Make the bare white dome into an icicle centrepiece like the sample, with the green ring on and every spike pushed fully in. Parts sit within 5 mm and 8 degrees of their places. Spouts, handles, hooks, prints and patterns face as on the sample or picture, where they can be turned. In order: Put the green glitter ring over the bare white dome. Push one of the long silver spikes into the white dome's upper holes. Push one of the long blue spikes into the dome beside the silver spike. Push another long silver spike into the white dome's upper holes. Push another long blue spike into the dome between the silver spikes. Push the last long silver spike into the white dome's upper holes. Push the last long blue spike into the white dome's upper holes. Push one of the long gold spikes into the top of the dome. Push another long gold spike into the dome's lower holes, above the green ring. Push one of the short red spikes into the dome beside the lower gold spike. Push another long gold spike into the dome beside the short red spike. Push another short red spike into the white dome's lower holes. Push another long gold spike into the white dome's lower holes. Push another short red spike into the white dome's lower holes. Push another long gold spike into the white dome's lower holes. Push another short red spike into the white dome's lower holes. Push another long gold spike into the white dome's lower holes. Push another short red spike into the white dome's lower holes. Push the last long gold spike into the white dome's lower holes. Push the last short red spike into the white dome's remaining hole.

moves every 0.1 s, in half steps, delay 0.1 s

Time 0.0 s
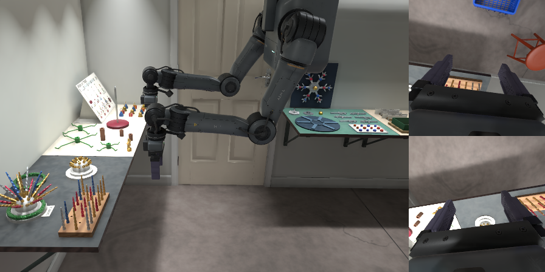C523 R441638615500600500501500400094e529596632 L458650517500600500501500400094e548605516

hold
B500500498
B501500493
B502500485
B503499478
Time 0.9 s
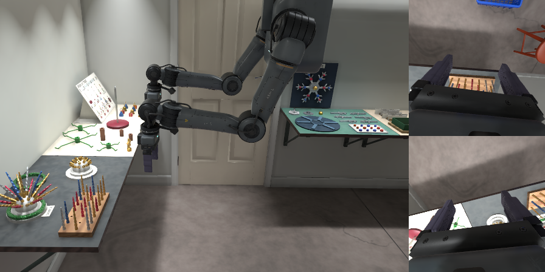C523 R445638634500600500488500401094e534596639 L449650535500600500488500401094e538605522

B507499445
B507499440
B508498435
B509498430
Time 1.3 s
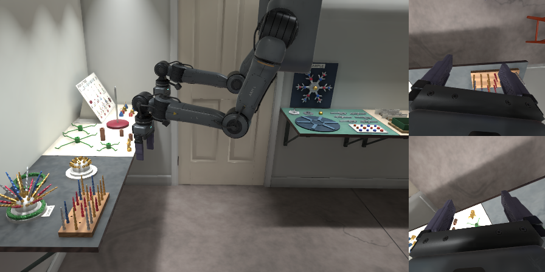C523 R454638659500600500470500405094e543596648 L440650560500600500470500405094e525605532

B509498427
B509498424
B510498421
B510498419
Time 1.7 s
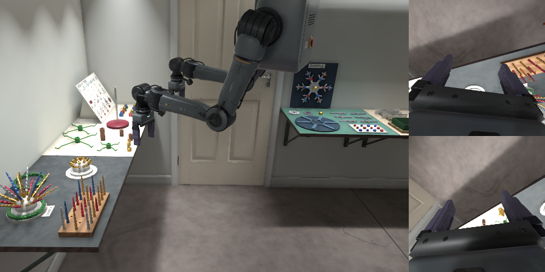C523 R472638688500600500449500414094e556596657 L436650596500600500449500414094e512605548

B510498418
B510497417
B510497417
B510498418
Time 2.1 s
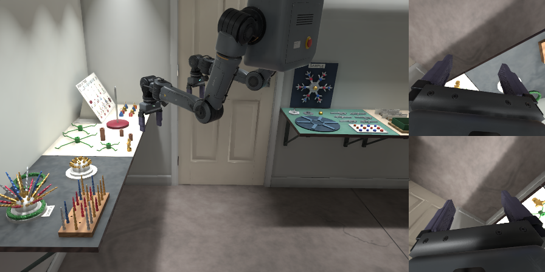C523 R499638715500600500429500430094e572596663 L441650634500600500429500430094e503605569

B510498419
B510498421
B509498424
B509498427
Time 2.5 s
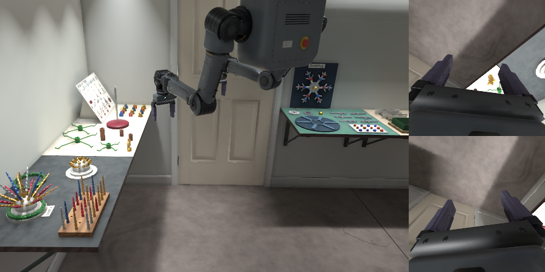C523 R530638732500600500414500449094e588596664 L454650668500600500414500449094e498605590

B509498431
B508498435
B507498440
B506499446
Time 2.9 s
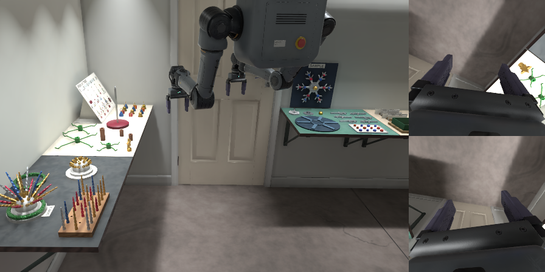C523 R559638741500600500405500467094e602596663 L471650694500600500405500467094e499605608

B506499452
B505499458
B505499464
B504500471
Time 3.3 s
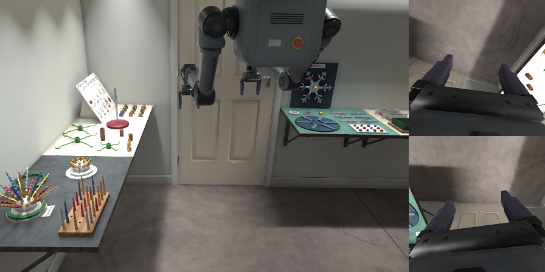C523 R578638744500600500402500480094e611596660 L485650708500600500402500480094e501605620

B503500478
B502500485
B501500493
hold
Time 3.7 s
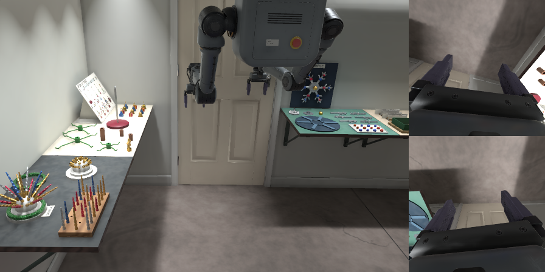C523 R585638744500600500401500485094e614596659 L491650713500600500401500485094e503605624

hold
hold
hold
R501500504504500501500 L484498491502496502460
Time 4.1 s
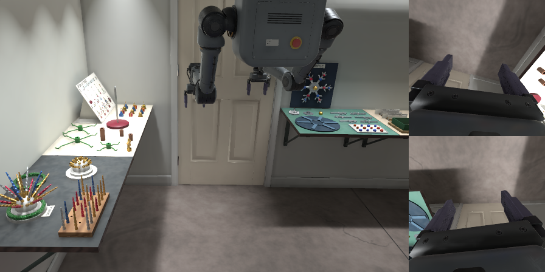C523 R585638744500600500401500485094e614596659 L490650713500600500401500485094e503605624

R500498508513498503500 L462496484505492505460
R501496512522498507500 L432492472510486506460
R503492516529498510500 L413486466512482508500
R505488515533496509500 L403482460512480508460
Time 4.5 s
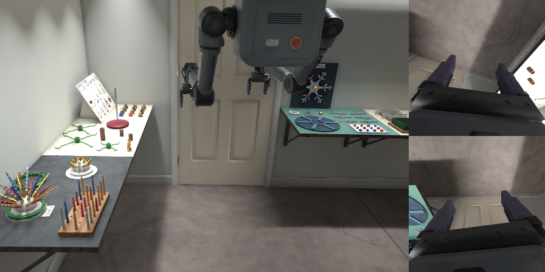C523 R585637747495599515401498484094e616599654 L477648708496600506403497475068e499606617

R507480513533494509500 L399478461512480510460
R508472508535496509500 L399476461510480510473
R511466504535496509500 L401474461510482508500
R511460495534494507500 L403472458512484508500
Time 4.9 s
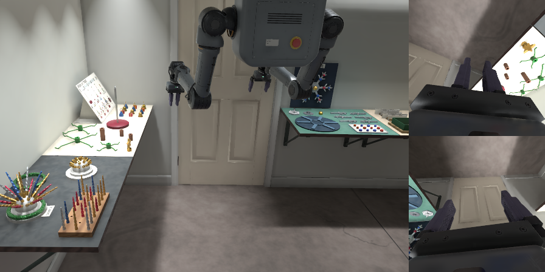C523 R587631749488591540402497479094e620604643 L455643699488598514408494461027e495607610

R514454489534494507500 L403470458512484508500
R516446480534494507500 L404468456510482508500
R516440472534494505500 L404466456508482508500
R517436465533494503500 L406466455508484508500
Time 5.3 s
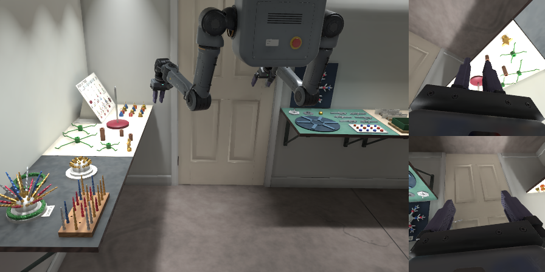C523 R591619744483577561403499474094e626608630 L434636690481596520414493449027e494607607

R516438462530494504500 L406462457510486508500
R514448462523496503500 L408462455510486508500
R510460469516496500500 L408462453508486508500
R508472480510496500500 L409460453508486508500
